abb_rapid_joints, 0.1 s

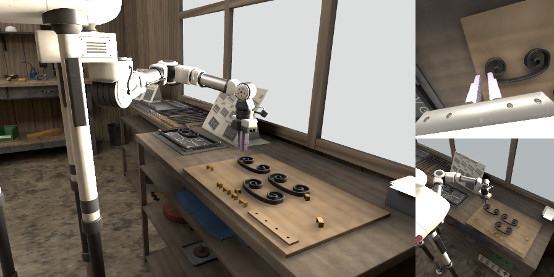R joints -44 98 98 108 85 80 -63, 715 -75 66, 0 0 -100, 0 -100 0, 15. Torso joints 625. Base. Camera 34 -1001 434, 47 84 -28, 87 -49 1
MoveAbsJ [-44.1,97.6,97.9,107.8,85.0,80.4,-62.6], vmax, fine, tool0;
g_MoveTo 15.1;
Set_torso [624.7];
Set_base [0.0,0.0,0.0];

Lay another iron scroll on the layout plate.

MoveAbsJ [-37.5,97.2,98.0,105.6,85.2,80.2,-66.6], vmax, fine, tool0;
